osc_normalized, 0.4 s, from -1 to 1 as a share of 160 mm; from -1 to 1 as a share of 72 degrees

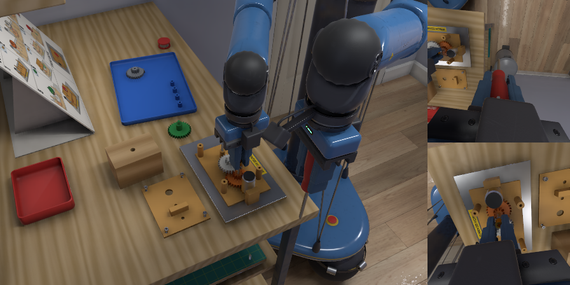R 487 -126 83, 0 0 -100, 72 -69 0, 12. L 614 22 235, 0 0 -100, 77 64 0, 27. Base. Camera 1045 14 723, -66 -23 -72, -34 94 0

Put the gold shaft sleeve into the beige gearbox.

[0.000, 0.004, -0.028, 0.000, 0.000, 0.000, 0.99, 0.000, 0.000, 0.000, 0.000, 0.000, 0.000, 0.99, 0.000, 0.000, 0.000]
